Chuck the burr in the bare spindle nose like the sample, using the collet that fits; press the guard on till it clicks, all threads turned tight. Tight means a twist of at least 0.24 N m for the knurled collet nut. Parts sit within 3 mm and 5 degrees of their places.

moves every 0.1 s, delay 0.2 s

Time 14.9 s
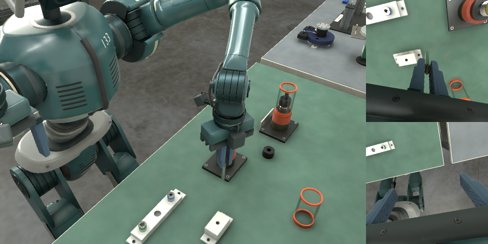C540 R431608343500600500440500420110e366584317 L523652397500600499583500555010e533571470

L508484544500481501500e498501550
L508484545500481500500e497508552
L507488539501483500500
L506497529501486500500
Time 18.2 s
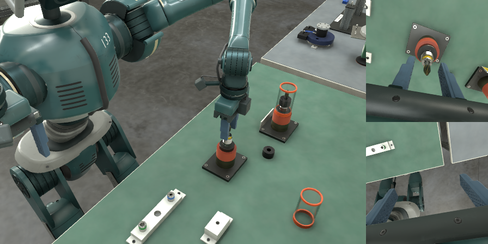C540 R431608343500600500440500420110e366584317 L528660426499600500550501586052e535583498

L500493500
L500482500
L503473501500496500500
L510470503500490500500
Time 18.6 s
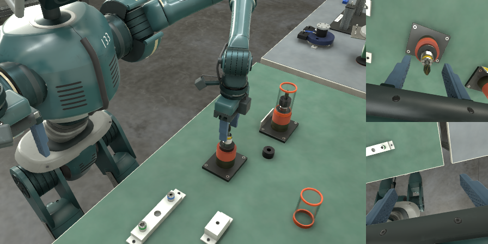C540 R431608343500600500440500420110e366584317 L528658426499600500550501586056e535582499

L518484505500485500500
L526509508501482500500
L531528509501480500500e504518505
L533534510500480499500e505522504
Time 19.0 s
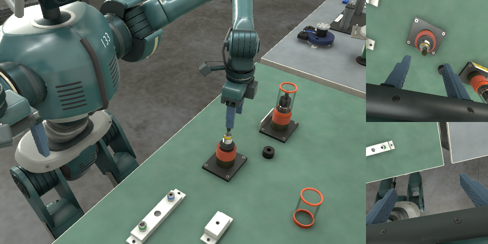C540 R431608343500600500440500420110e366584317 L534650428499600500536501593056e534582502

L533535510500480499500e505524505
L533534510500481499500e504521504
L532534510500481499500e504518499
L533533509500481499500
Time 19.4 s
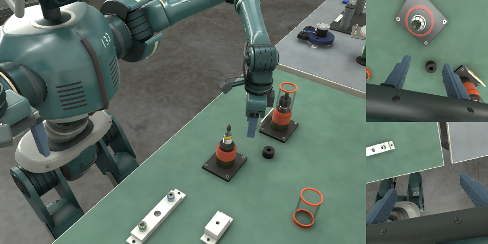C540 R431608343501600500440500420110e366584317 L547664432499600500507500600056e536591504

L528530508500482499500
L519526506500486499500
L510518503500491500500
L503509501
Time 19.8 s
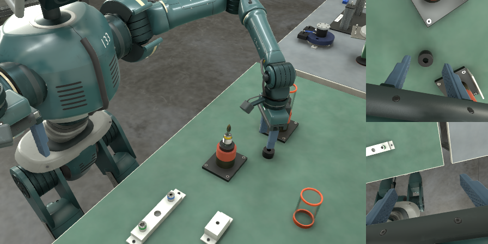C540 R431608343500600500440500420110e366584317 L560678436500600500480500598056e537597502

hold
hold
hold
hold
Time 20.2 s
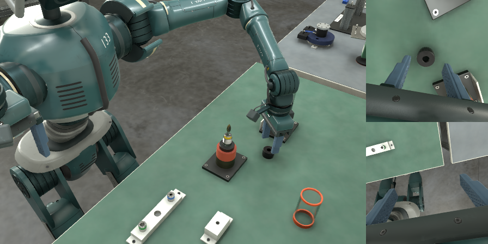C540 R431608343500600500440500420110e366584317 L561681436499600500475500597056e538598501

L501506499
L501513498
L500517498e502511497
L500517499e501512500
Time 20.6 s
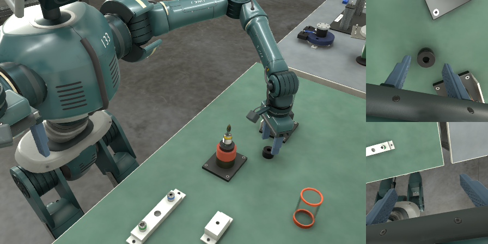C540 R431608343500600500440500420110e366584317 L562684436499600500475500597056e538599500

L500514500
L500510500
L500506500
hold
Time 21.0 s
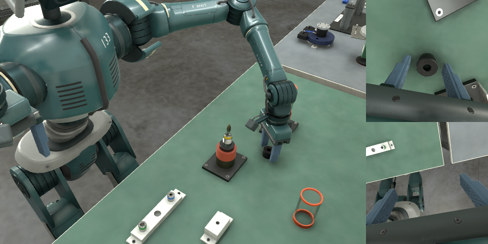C540 R431608343500600500440500420110e366584317 L562690435499600500475500597056e539602499

hold
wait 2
L500500500500500500466
hold
hold
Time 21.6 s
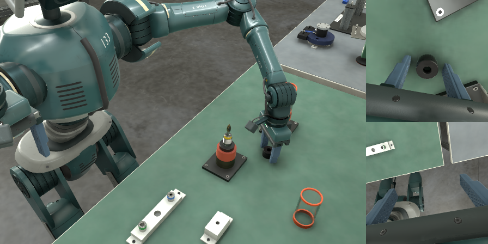C540 R431608343500600500440500420110e366584317 L562690436500600500475500597052e539603499

hold
hold
hold
L500498500
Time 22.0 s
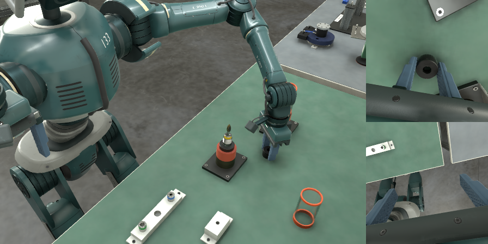C540 R431608343500600500440500420110e366584317 L562690436500600500475500597035e539603499

L500489500500497500500
L500478500500494499500
L500464499499490499500
L498454499500487500500
L493450498500484501500
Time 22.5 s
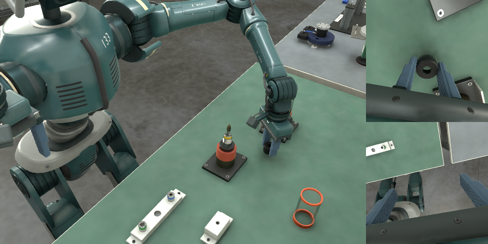C540 R431608343500600500440500420110e366584317 L562682436501600500467500594035e538600502

L486451496500483501500
L476458493500483500500e495482505
L467464491500484500500
L460470489501484500500
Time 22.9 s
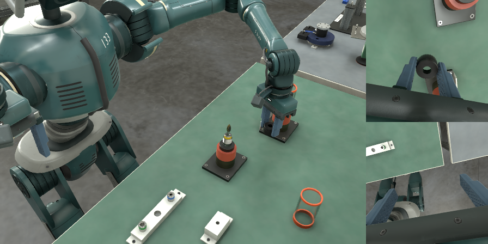C540 R431608343500600500440500420110e366584317 L556661434500600499445501583035e535593505

L456474487500483501500
L455478487500484501500
L458480488500485500500
L468489491500488500500
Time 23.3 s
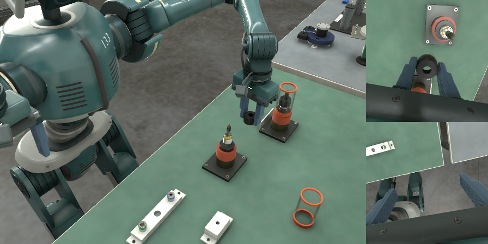C540 R431608343500600500440500420110e366584317 L538650429500600500427500568035e535587504

L480498494500491501500
L491503497
L497502499
hold
